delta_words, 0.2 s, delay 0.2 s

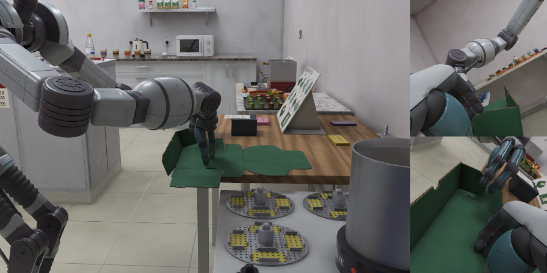R 2 419 1363, 6 100 0, 13 -1 99, 43, tips 20 26 153, 29 90 154, 6 88 154. L -43 373 1520, -9 74 -66, 0 66 75, 43, tips 22 -27 153, 30 -90 155, 6 -90 155. Base. Camera 492, 0 25 97, 100 1 0

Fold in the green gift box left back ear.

R down 18 near 1 tipaway 1 close 3t501504500i500499500m500500500 L right 67 down 4 away 51 tipaway 8 ccw 6 tipleft 5 open 1t500500500i500500500m500500500 B500500500
